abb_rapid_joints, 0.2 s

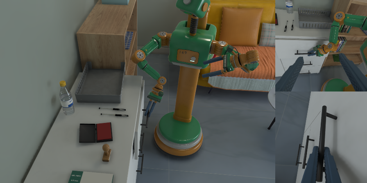R joints 80 30 -127 109 -158 73 88, 430 -155 78, 64 -16 -75, 24 -89 39, 12. L joints 87 50 -40 71 -51 103 -29, 375 128 446, -2 -86 -50, -95 -13 27, 80. Torso joints 640. Camera 1489 176 1136, -73 -28 -62, -35 94 0
T_ROB_R: MoveAbsJ [80.2,30.2,-127.1,109.4,-158.1,72.9,87.6], vmax, fine, tool0;
T_ROB_R: g_MoveTo 11.8;
T_ROB_L: MoveAbsJ [86.9,49.6,-40.4,71.5,-50.9,103.0,-29.5], vmax, fine, tool0;
T_ROB_L: g_MoveTo 80.0;
Set_torso [639.6];

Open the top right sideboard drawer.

T_ROB_R: MoveAbsJ [76.6,21.1,-123.4,107.3,-155.9,79.4,89.4], vmax, fine, tool0;
T_ROB_R: g_MoveTo 0.0;
T_ROB_L: MoveAbsJ [86.9,49.7,-40.4,71.5,-50.8,103.0,-29.4], vmax, fine, tool0;
